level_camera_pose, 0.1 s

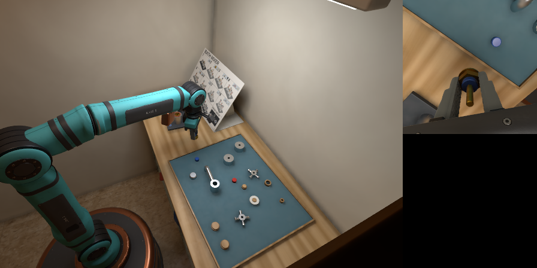R -31 714 674, 1 100 0, -27 0 -96, 27. Camera 825, 0 73 69, 100 0 0
R492678419501600500473500404027

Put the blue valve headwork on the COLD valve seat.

R485678434500600500504500400016
